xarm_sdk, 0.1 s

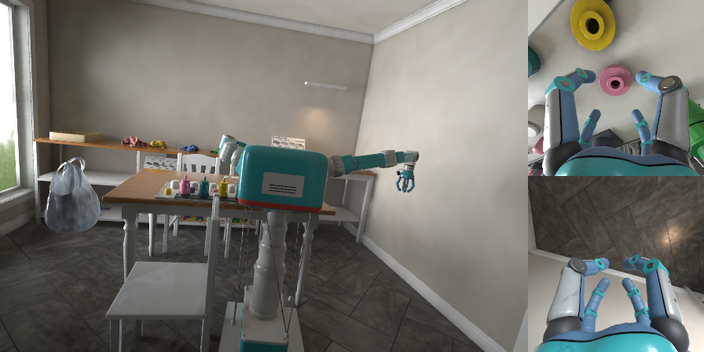R 306 -802 193, -1 1 -100, 95 -32 -1, 31, tips 0 -22 123, 22 0 123, 0 22 123, -22 0 123. L 500 78 77, 0 0 -100, 34 -94 0, 74, tips 0 44 123, 44 0 123, 0 -44 123, -45 0 123. Base. Camera -1401 133 509, 98 -3 -19, -1 -99 12
right.set_servo_cartesian([306.1, -802.4, 192.8, -179.3, -0.3, 71.3])
right.set_gripper_position(210)
right.move_thumb(0.0, -22.3, 122.9)
right.move_index(21.8, 0.0, 122.9)
right.move_middle(0.0, 22.2, 123.2)
right.move_ring(-22.2, 0.0, 122.9)
left.set_servo_cartesian([499.7, 77.6, 76.5, -180.0, 0.1, 20.0])
left.set_gripper_position(498)
left.move_thumb(0.0, 43.8, 123.3)
left.move_index(44.2, 0.0, 123.0)
left.move_middle(0.0, -43.5, 122.7)
left.move_ring(-44.6, 0.0, 123.5)
base.move(0.0, 0.0, 0.0)

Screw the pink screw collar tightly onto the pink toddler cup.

right.set_servo_cartesian([306.0, -802.4, 192.8, -179.4, -0.3, 71.3])
right.move_middle(0.0, 21.5, 123.1)
right.move_ring(-21.5, 0.0, 122.8)
left.set_servo_cartesian([499.1, 78.2, 65.2, -180.3, -0.2, 20.0])
left.set_gripper_position(499)
left.move_thumb(0.0, 43.7, 123.4)
left.move_index(45.2, 0.0, 122.9)
left.move_middle(0.0, -44.4, 122.7)
base.move(0.1, 0.0, 0.0)
